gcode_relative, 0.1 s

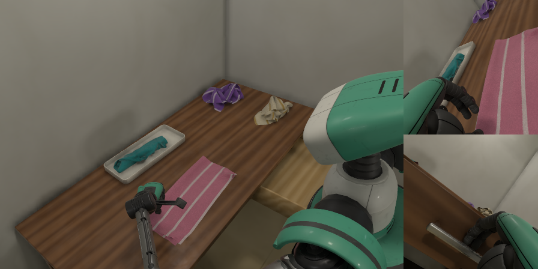R 20 -463 689, 73 -4 -68, 68 -4 73, 36, tips 15 21 124, 24 72 125, 6 73 125, -10 40 66, -21 39 59. L 565 139 887, 11 -14 -98, -56 81 -18, 22, tips 15 -28 124, 24 -66 125, 6 -66 126, -10 -40 66, -21 -39 60. Base. Camera 50 593 1708, 46 -63 -62, -83 -56 -4

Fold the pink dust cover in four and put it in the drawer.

T1 G91 G1 X-6.3 Y0.9 Z4.3 A-0.2 B0.7 C0.0 S41.8
T1 M100 (thumb) 0.0 -4.1 0.0
T1 M100 (index) 0.0 4.9 0.0
T1 M100 (middle) 0.0 3.4 0.2
T2 G91 G1 X1.4 Y-1.8 Z-0.3 A0.0 B0.0 C0.0 S29.4
T2 M100 (thumb) 0.1 5.6 -0.4
T2 M100 (index) 0.1 -4.3 -0.1
T2 M100 (middle) -0.1 -5.7 -0.5
